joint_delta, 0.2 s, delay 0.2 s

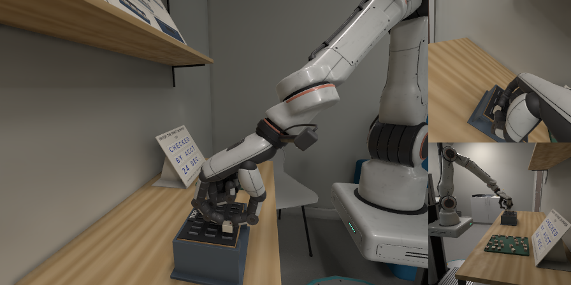R joints -44 2 124 -58 39 69, 490 305 114, 1 1 -100, 100 1 1, 4, tips 24 48 154, 25 84 156, 9 64 89, -15 61 80, -31 60 72. Torso joints 440. Base. Camera 418 679 379, 24 -94 -24, -97 -24 -3

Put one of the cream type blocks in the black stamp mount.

R499505506487492521496t501507497i501493497m500499500r500500500l501500500 B500500500
